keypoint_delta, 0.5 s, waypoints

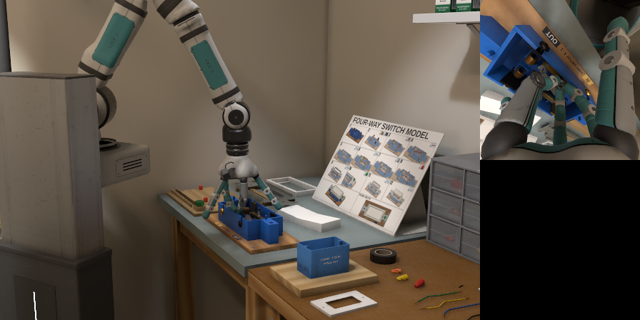R -5 462 1596, 2 100 2, -31 -1 95, 8, tips 0 -12 146, 100 -32 140, 8 10 147, -6 9 147, -100 -32 140. Base. Camera 521, 0 20 98, 100 1 0

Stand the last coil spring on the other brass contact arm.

R500499500502501496499500505t500498500i501500500m501502499r498502500l500500500 B500500500
